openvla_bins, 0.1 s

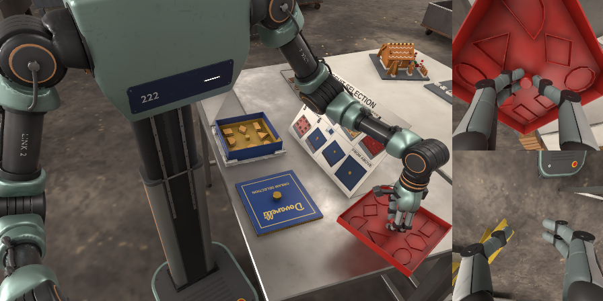R -231 389 538, 4 76 65, 87 -35 36, 50, tips 0 -34 145, 12 33 146, -12 33 146. L 457 193 845, 4 76 65, 15 -65 75, 13, tips 0 15 145, 12 -13 146, -12 -16 147. Base. Camera 822, -4 -76 -65

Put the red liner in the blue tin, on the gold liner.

128 128 128 128 128 128 100 128 128 128 128 128 128 128 128 128 118 127 125 129 148 144 0 128 128 128 128 128 128 128 128 128 128 128 128
